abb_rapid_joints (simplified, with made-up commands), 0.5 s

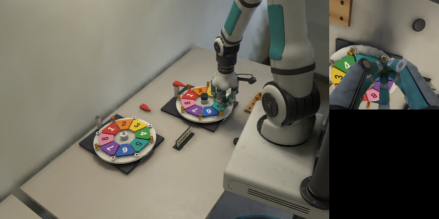R joints 43 14 139 -1 28 -86, 310 -238 118, 0 -1 -100, 72 69 -1, 6, tips 0 -11 146, 10 -4 146, 7 9 147, -7 9 146, -10 -4 146. Torso joints 708. Base. Camera 13 726 912, 40 -67 -63, -89 -46 -7
MoveAbsJ [43.3,13.5,138.6,-1.0,27.8,-86.2], v10, fine, tool0;
g_MoveTo 6.1;
Set_thumb [0.0,-10.8,145.7];
Set_index [10.3,-3.7,145.8];
Set_middle [6.9,8.8,146.7];
Set_ring [-6.7,9.0,146.2];
Set_little [-10.2,-3.9,146.2];
Set_torso [707.9];
Set_base [0.0,0.0,0.0];

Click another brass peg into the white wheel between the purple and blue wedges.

MoveAbsJ [19.4,15.6,135.6,0.0,28.7,-61.2], v300, fine, tool0;
g_MoveTo 22.3;
Set_thumb [0.0,11.3,129.7];
Set_index [-20.4,6.3,120.1];
Set_middle [-13.8,-18.6,117.4];
Set_ring [12.8,-17.4,118.1];
Set_little [20.7,7.2,119.2];
Set_base [-0.2,0.0,0.0];
